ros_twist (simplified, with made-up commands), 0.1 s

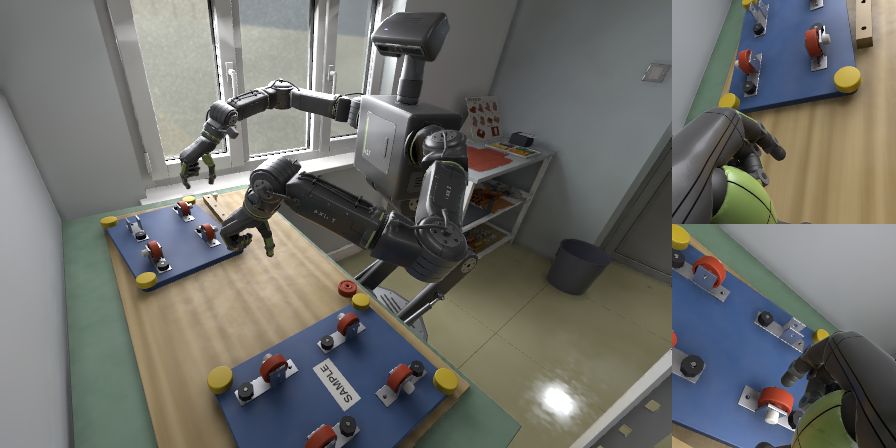R 602 -194 148, 1 0 -100, 96 29 1, 35, tips 15 12 124, 15 81 125, 6 44 74, -10 40 66, -21 39 60. L 502 197 149, -18 -3 -98, -73 68 12, 40, tips 15 -9 125, 15 -85 125, 6 -43 74, -9 -40 66, -21 -39 59. Base. Camera 577 765 565, -37 -77 -52, -92 39 8

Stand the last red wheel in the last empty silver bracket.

right_twist: {linear: {x: -0.093, y: 0.043, z: 0.073}, angular: {x: 0.02, y: 0.01, z: 0.14}}
right_gripper: {position: 0.035}
right_thumb: {thumb_x: 0.000, thumb_y: 0.000, thumb_z: 0.000}
right_index: {index_x: 0.000, index_y: 0.000, index_z: 0.000}
right_middle: {middle_x: 0.000, middle_y: 0.000, middle_z: 0.000}
right_ring: {ring_x: 0.000, ring_y: 0.000, ring_z: 0.000}
right_little: {little_x: 0.000, little_y: 0.000, little_z: 0.000}
left_twist: {linear: {x: -0.102, y: 0.022, z: -0.044}, angular: {x: -0.11, y: 0.28, z: -0.67}}
left_gripper: {position: 0.040}
left_thumb: {thumb_x: 0.000, thumb_y: 0.000, thumb_z: 0.000}
left_index: {index_x: 0.000, index_y: 0.000, index_z: 0.000}
left_middle: {middle_x: 0.000, middle_y: 0.000, middle_z: 0.000}
left_ring: {ring_x: 0.000, ring_y: 0.000, ring_z: 0.000}
left_little: {little_x: 0.000, little_y: 0.000, little_z: 0.000}
cmd_vel: {linear: {x: 0.000, y: 0.000}, angular: {z: 0.00}}
